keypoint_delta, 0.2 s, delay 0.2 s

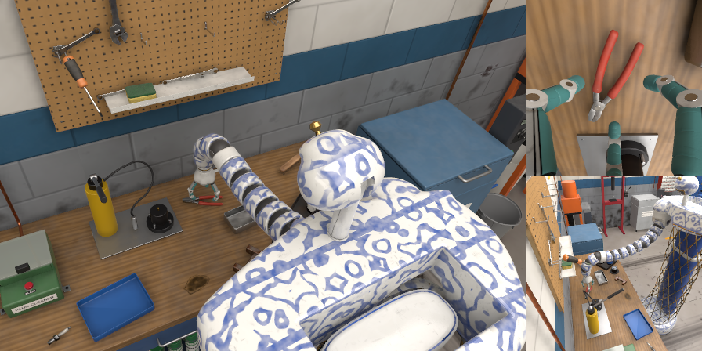R -139 1423 1289, 0 100 0, -5 0 -100, 83, tips 0 -50 147, 43 24 147, -43 25 147. Camera 1487, 5 71 70, 100 -8 0

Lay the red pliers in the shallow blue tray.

R500514499499500505498500496t500500500i500500500m500500500
